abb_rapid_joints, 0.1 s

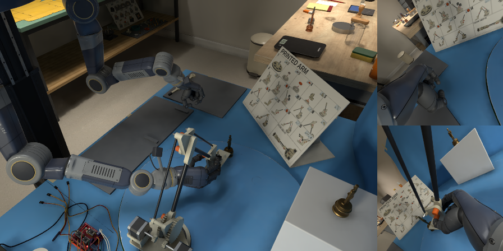R joints 7 30 -42 46 135 -25 -37, 615 73 118, 11 98 -19, 99 -11 2, 28, tips 15 26 124, 21 69 125, 4 69 125, -13 64 121, -28 66 110. L joints 51 5 -44 105 -21 -84 55, 439 333 98, 8 -9 -99, -47 -88 4, 7, tips 17 -31 106, 18 -62 107, 6 -44 74, -10 -40 65, -22 -39 59. Torso joints 622. Base. Camera 838 -548 816, -33 69 -65, 90 43 -1
T_ROB_R: MoveAbsJ [7.2,29.9,-41.7,46.1,134.8,-24.7,-37.2], vmax, fine, tool0;
T_ROB_R: g_MoveTo 27.7;
T_ROB_R: Set_thumb [15.2,26.2,124.0];
T_ROB_R: Set_index [20.8,69.1,125.1];
T_ROB_R: Set_middle [4.3,68.8,125.2];
T_ROB_R: Set_ring [-12.6,63.6,121.4];
T_ROB_R: Set_little [-27.6,66.2,109.7];
T_ROB_L: MoveAbsJ [51.1,5.3,-43.8,104.9,-21.1,-83.6,55.5], vmax, fine, tool0;
T_ROB_L: g_MoveTo 6.6;
T_ROB_L: Set_thumb [17.5,-31.1,105.8];
T_ROB_L: Set_index [18.2,-61.8,106.9];
T_ROB_L: Set_middle [6.1,-43.6,73.9];
T_ROB_L: Set_ring [-9.9,-40.2,65.3];
T_ROB_L: Set_little [-21.6,-38.9,59.0];
Set_torso [622.1];
Set_base [0.0,0.0,0.0];

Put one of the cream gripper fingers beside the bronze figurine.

T_ROB_R: MoveAbsJ [7.2,29.9,-41.7,46.0,134.8,-24.7,-37.3], vmax, fine, tool0;
T_ROB_R: g_MoveTo 12.9;
T_ROB_R: Set_thumb [15.3,41.2,119.9];
T_ROB_R: Set_index [20.3,58.3,122.3];
T_ROB_R: Set_middle [4.9,64.0,124.3];
T_ROB_R: Set_ring [-12.6,63.6,121.5];
T_ROB_R: Set_little [-27.4,66.8,109.6];
T_ROB_L: MoveAbsJ [52.3,4.5,-41.7,104.9,-24.6,-86.5,59.6], vmax, fine, tool0;
T_ROB_L: g_MoveTo 10.2;
T_ROB_L: Set_thumb [17.5,-28.7,106.2];
T_ROB_L: Set_index [17.5,-64.5,107.4];
T_ROB_L: Set_middle [6.5,-43.6,74.5];
T_ROB_L: Set_ring [-9.9,-40.2,65.5];
T_ROB_L: Set_little [-21.3,-39.0,59.8];
